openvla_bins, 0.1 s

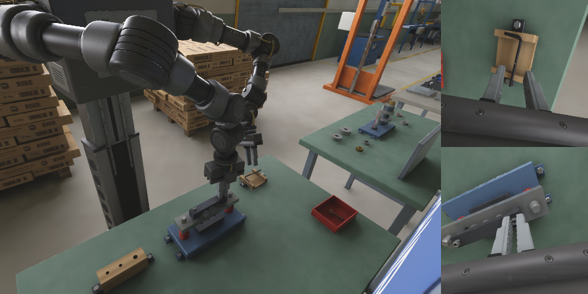R 6 143 760, -6 83 55, 88 -22 43, 9. L 131 65 1013, 12 99 8, -52 -1 85, 30. Base. Camera 670, 6 -83 -55

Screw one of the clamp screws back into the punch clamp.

127 128 128 125 166 154 0 128 128 128 128 128 128 69 128 128 128
